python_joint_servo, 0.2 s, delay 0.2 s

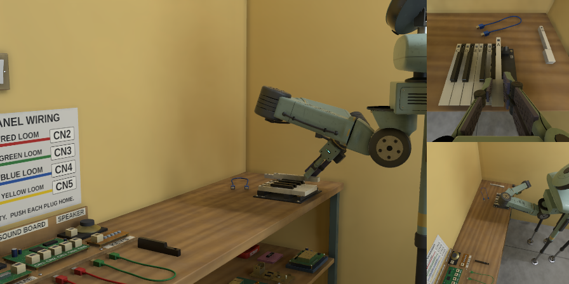R joints 6 108 92 138 113 100 -126, 465 -362 79, 63 -20 -75, -30 -95 0, 21. Torso joints 619. Base. Camera 345 1478 440, 25 -96 -14, -97 -25 0
arm.servo_j([0.103, 1.880, 1.607, 2.404, 1.975, 1.751, -2.194])
arm.gripper.move(0.021)
torso.move(0.619)
base.move(0.000, 0.000, 0.000)

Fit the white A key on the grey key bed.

arm.servo_j([0.124, 1.865, 1.655, 2.402, 2.013, 1.753, -2.224])
arm.gripper.move(0.000)
